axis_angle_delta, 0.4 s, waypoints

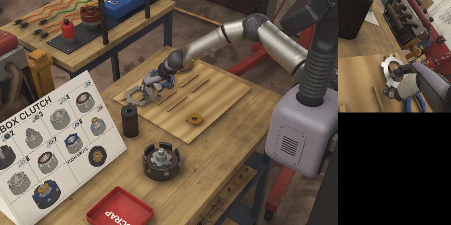R 641 -78 870, -2 -1 -100, 94 35 -2, 28, tips 13 19 104, 20 60 105, 5 60 105, -8 34 56. Base. Camera -187 890 1938, 45 -59 -67, -79 -61 0

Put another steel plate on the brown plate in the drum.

position: -0.3 -0.1 -0.6; rotation: 0.76 0.59 -0.27 0.1; gripper: 2.8; thumb: 0.0 0.0 0.0; index: 0.0 0.0 0.0; middle: 0.0 0.0 0.0; ring: 0.0 0.0 0.0
base: 0.0 0.0 0.0
